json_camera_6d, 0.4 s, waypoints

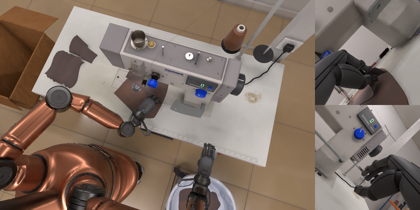R 200 183 910, 24 -54 80, 18 -79 -59, 22, tips 13 22 105, 18 57 105, 3 56 105, -11 57 102. L -3 -23 1058, 42 -33 85, -44 74 51, 0, tips 15 -33 104, 18 -43 106, 4 -34 103, -11 -39 102. Camera 1801, -1 -26 -97
{"right": {"position": [0.200, 0.183, 0.910], "rotation": [-0.954, -0.286, 0.088, 0.182, -0.789, -0.587], "gripper": 0.022, "thumb": [0.013, 0.022, 0.105], "index": [0.018, 0.057, 0.105], "middle": [0.003, 0.056, 0.105], "ring": [-0.011, 0.057, 0.102]}, "left": {"position": [-0.003, -0.023, 1.058], "rotation": [0.792, 0.587, -0.170, -0.441, 0.742, 0.506], "gripper": 0.000, "thumb": [0.015, -0.033, 0.104], "index": [0.018, -0.043, 0.106], "middle": [0.004, -0.034, 0.103], "ring": [-0.011, -0.039, 0.102]}}

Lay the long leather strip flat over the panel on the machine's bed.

{"right": {"position": [0.200, 0.183, 0.910], "rotation": [-0.954, -0.286, 0.088, 0.182, -0.789, -0.587], "gripper": 0.022, "thumb": [0.013, 0.021, 0.105], "index": [0.018, 0.057, 0.105], "middle": [0.003, 0.057, 0.105], "ring": [-0.010, 0.057, 0.102]}, "left": {"position": [-0.003, -0.023, 1.057], "rotation": [0.792, 0.587, -0.171, -0.440, 0.742, 0.506], "gripper": 0.026, "thumb": [0.012, -0.020, 0.104], "index": [0.017, -0.059, 0.105], "middle": [0.004, -0.058, 0.105], "ring": [-0.011, -0.056, 0.102]}}
